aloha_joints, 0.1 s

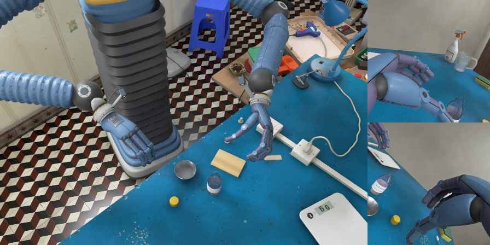R joints 84 62 -94 120 -163 40 -103, 748 -219 147, 49 19 -85, 81 27 52, 61, tips 15 4 144, 23 79 142, 6 79 142, -10 80 137. L joints 58 41 -62 97 40 -26 92, 857 50 144, 22 -86 -46, -97 -16 -16, 80, tips 15 6 141, 23 -89 142, 6 -89 142, -10 -89 137. Torso joints 439. Camera 1230 -343 916, -54 29 -79, 47 88 0
[1.008, 0.708, -1.088, 1.696, 0.701, -0.451, 1.605, 0.69, 0.015, 0.006, 0.141, 0.023, -0.089, 0.142, 0.006, -0.089, 0.142, -0.010, -0.089, 0.137, 1.462, 1.076, -1.647, 2.095, -2.852, 0.704, -1.805, 0.52, 0.015, 0.004, 0.144, 0.023, 0.079, 0.142, 0.006, 0.079, 0.142, -0.010, 0.080, 0.137, 0.439]

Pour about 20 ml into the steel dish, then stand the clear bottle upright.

[1.017, 0.718, -1.092, 1.701, 0.719, -0.452, 1.598, 0.69, 0.015, 0.006, 0.142, 0.023, -0.089, 0.142, 0.006, -0.088, 0.142, -0.010, -0.089, 0.137, 1.462, 1.076, -1.647, 2.094, -2.852, 0.704, -1.805, 0.52, 0.015, 0.003, 0.143, 0.023, 0.078, 0.142, 0.006, 0.079, 0.142, -0.010, 0.079, 0.137, 0.439]
